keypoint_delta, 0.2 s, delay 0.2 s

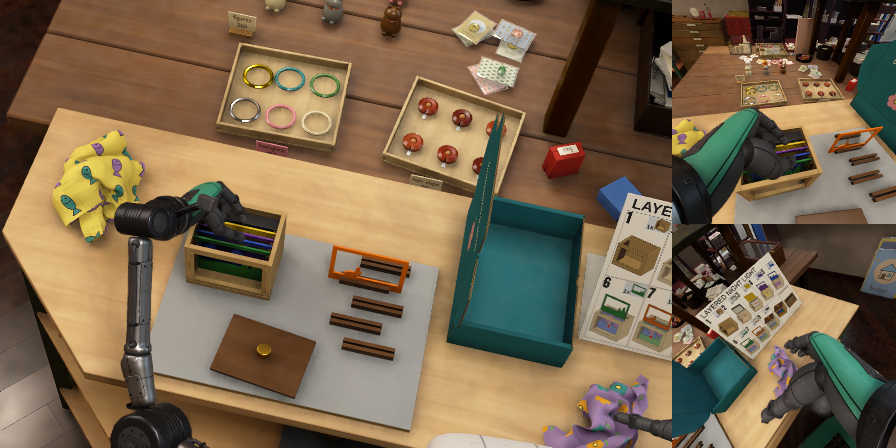R 575 1395 613, -39 65 65, 92 31 24, 96, tips 15 -12 123, 21 106 124, 4 106 125, -13 107 122, -28 104 102. L -25 1517 975, 62 79 -7, -11 0 -99, 9, tips 15 -30 125, 15 -64 126, 7 -43 74, -10 -39 65, -22 -39 59. Base. Camera 1694, 7 84 54, 100 -9 0

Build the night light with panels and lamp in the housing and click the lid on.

R500500500 L588501519513487488516488497t500501500i500500500m500501500r500499501l500500500 B500500500
